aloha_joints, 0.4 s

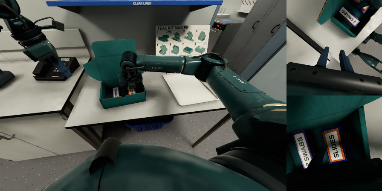R joints 84 26 -86 95 -111 87 72, 518 -76 39, 28 -2 -96, -5 -100 0, 57. L joints 93 38 -67 85 -86 103 -19, 520 176 202, 8 -19 -98, -93 -37 0, 30. Torso joints 307. Base. Head -17 46. Camera 107 -23 415, 66 -20 -72, -29 -96 0
[1.617, 0.663, -1.173, 1.491, -1.497, 1.801, -0.336, 0.27, 1.461, 0.449, -1.502, 1.665, -1.936, 1.519, 1.262, 0.51, 0.307, 0.000, 0.000, 0.000, -0.291, 0.804]

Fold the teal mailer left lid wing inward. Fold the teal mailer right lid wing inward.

[1.617, 0.663, -1.174, 1.490, -1.497, 1.801, -0.336, 0.27, 1.577, 0.488, -1.412, 1.674, -1.794, 1.612, 1.068, 0.51, 0.307, 0.000, 0.000, 0.000, -0.289, 0.802]
